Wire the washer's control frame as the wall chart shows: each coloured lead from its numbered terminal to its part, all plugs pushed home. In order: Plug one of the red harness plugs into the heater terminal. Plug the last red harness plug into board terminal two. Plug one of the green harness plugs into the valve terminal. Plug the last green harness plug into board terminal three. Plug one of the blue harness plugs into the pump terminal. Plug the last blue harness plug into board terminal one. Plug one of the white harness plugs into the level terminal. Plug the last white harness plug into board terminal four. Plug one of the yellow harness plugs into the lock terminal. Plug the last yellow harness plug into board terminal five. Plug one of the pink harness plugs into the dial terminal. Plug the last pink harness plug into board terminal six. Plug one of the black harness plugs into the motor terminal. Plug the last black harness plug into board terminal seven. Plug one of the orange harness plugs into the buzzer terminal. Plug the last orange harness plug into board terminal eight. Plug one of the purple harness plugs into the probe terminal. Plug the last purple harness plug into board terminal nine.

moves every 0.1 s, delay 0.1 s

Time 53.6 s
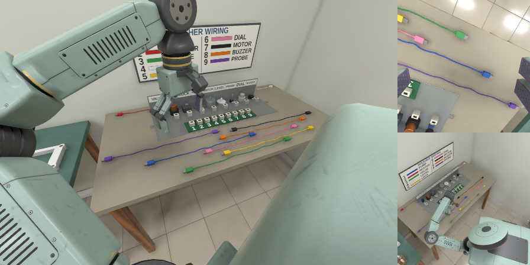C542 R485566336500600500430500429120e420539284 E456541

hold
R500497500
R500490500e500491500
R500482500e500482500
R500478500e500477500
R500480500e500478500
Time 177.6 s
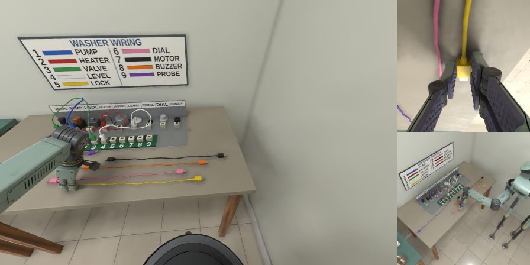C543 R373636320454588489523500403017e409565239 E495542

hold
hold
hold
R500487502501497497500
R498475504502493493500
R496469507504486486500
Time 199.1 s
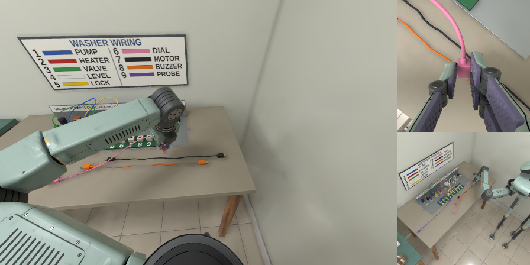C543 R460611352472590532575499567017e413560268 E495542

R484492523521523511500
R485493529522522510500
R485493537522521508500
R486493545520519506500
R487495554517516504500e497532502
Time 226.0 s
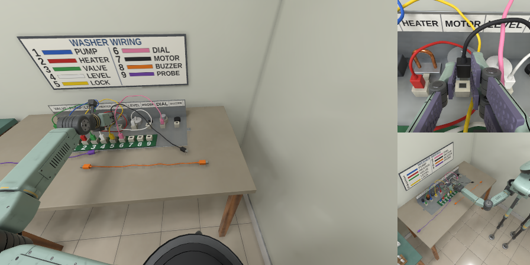C543 R385614400491547588599499511017e408585257 E495542

R500516505
hold
hold
hold
R499504497
R499508495
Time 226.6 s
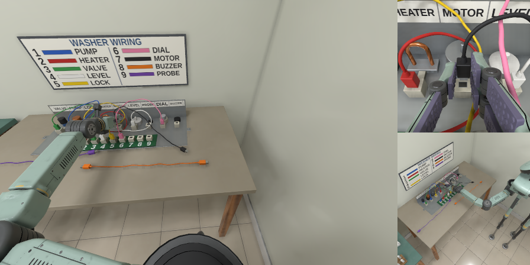C543 R385620402490548587599500511017e408589260 E495542

R499510498
R499509503
R500509505
R500508504
R500508501500500501500
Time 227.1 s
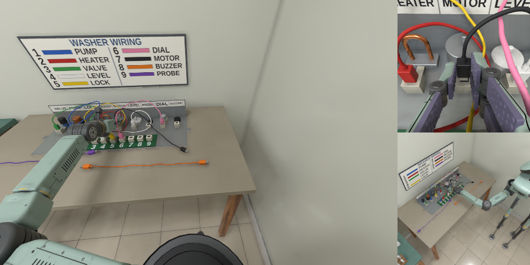C543 R384624402490548587599500511017e409592260 E495542

R500508499
R500510499499500500500
R499512499
R499514499497500499500
R499514499
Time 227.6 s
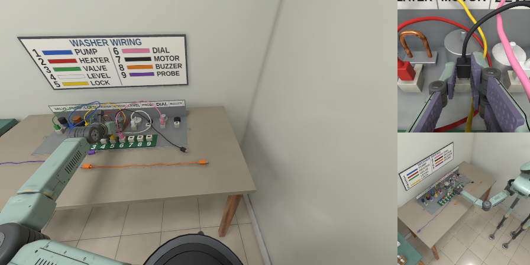C543 R384626403490546588599501511017e409593260 E495542

R500517499495500500500
R500519500
hold
R499518500
hold
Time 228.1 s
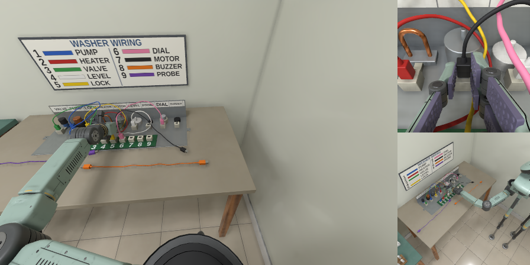C543 R384628403490547588599501511017e409594261 E495542

hold
R500508500498500499500
R500503500499500499512
R500502500
R499500501500500500500
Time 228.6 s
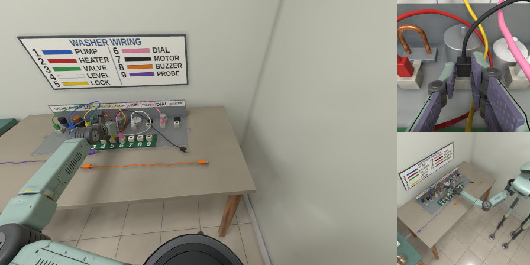C543 R385628402490548587599500511020e409594260 E495542

hold
R500498498
R501490489
R501477480
R502457475500500500500
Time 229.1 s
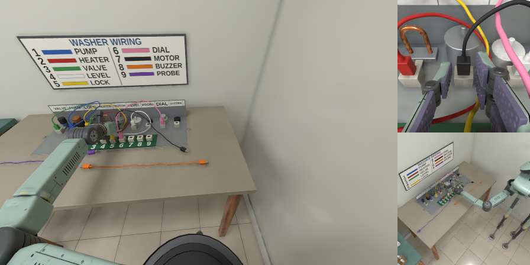C543 R385625399490547587599501511029e409593258 E495542

R503447472
R504450462499500500500
R505463450497500499500
R505475440494501499500
R507484436490500499500
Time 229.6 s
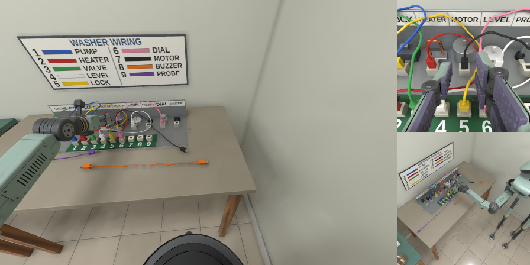C543 R387602378490550586599501512029e407580240 E495542

R516494440484497498500
R526500448478494497500
R538505459474489495500
R547508470474485494500e512444514
R551511481475483493500e504465531
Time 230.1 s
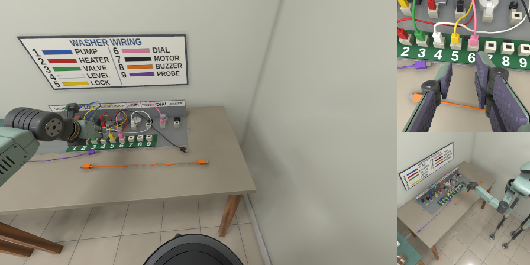C543 R401601352484576563597500524029e414560222 E495542

R553511489475482491500e496488547
R553511499475481489500e493501562
R552510508476481488500e497502572
R551509517477482487500e502508578
R550508524478482486500e509509579
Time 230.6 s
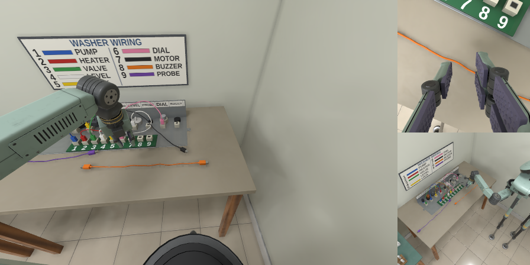C543 R428607350488597519584500555029e413552247 E495542

R549509531480482484500e516509576
R547509535482483484500e521509569
R546511536484483483500e524513563
R545514534485483482500e523519552
R542520527488484483500
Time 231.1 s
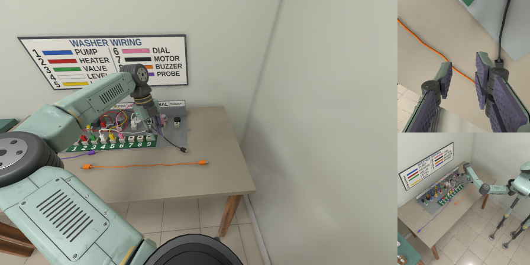C543 R453612368518597485561500579029e420557286 E495542

R536524519491487485500
R527524510494490489500
R517521503497494493500
R509512500499497497500
R502504500
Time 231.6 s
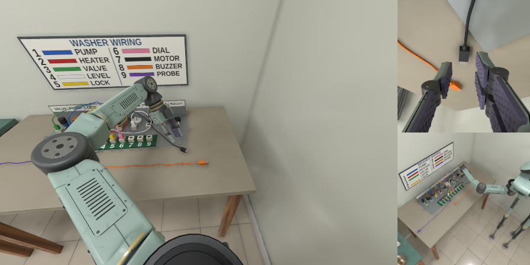C543 R468623375542588478546500589029e426570300 E495542

hold
hold
R505505497501503500500
R510510494501505500500
R511516493501505500500
R510518494500505500500
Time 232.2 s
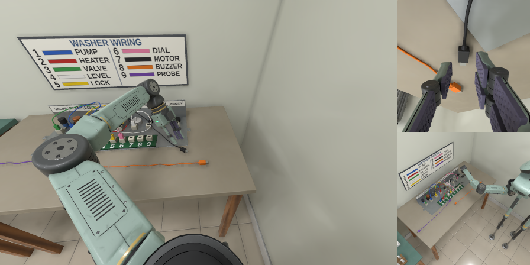C543 R470625374541589478548500587029e425571300 E495542

R507519496500503500500
R504517498
R501513499
R500509500
R500505500
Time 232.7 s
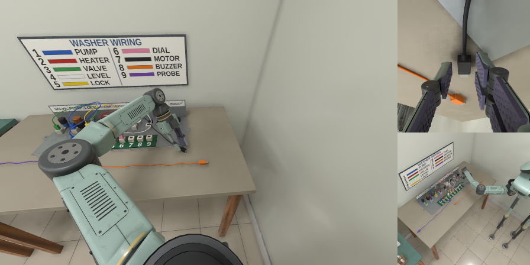C543 R474634372540589476552499585029e425576300 E495542

hold
hold
R500502500500500500471
hold
hold
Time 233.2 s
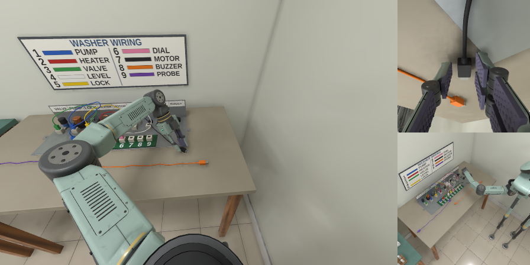C543 R474635372540589477552499585029e425576300 E495542

hold
hold
hold
hold
hold
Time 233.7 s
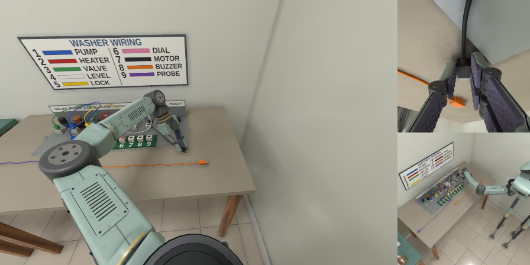C543 R474635372540589477552499585017e425576300 E495542

hold
hold
R497486499501502503500
R493472499504504507500
R486461498509509513500
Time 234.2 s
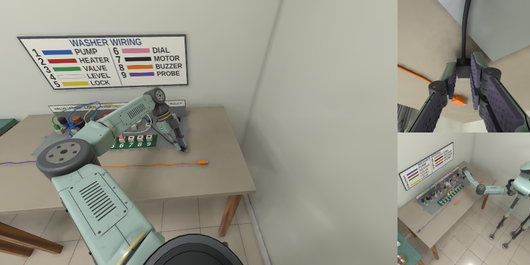C543 R473632372537590477554499584017e425575299 E495542

R477461496514514518500
R469467494518516520500
R464476493520516520500
R459484493521516519500
R457489493522517518500e479494452
